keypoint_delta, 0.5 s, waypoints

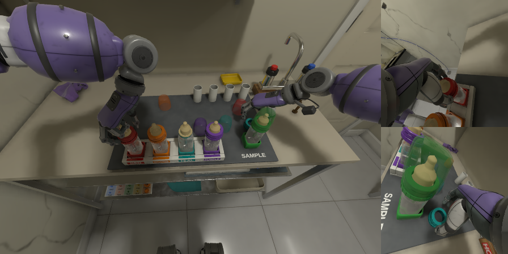R 255 429 368, 1 100 0, -88 0 48, 64, tips 15 7 124, 24 86 126, 6 87 126, -10 40 66. L -191 342 240, 3 100 -3, 71 0 70, 49, tips 15 -15 124, 24 -79 126, 6 -79 125, -10 -44 55. Base. Head -3 53. Camera 487, 0 80 61, 100 0 0

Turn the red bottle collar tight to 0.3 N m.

R500500500t499499500i500500500m500500500r500500500 L498501498468500535537500473t500506500i500495500m500494500r500503509 B500500500
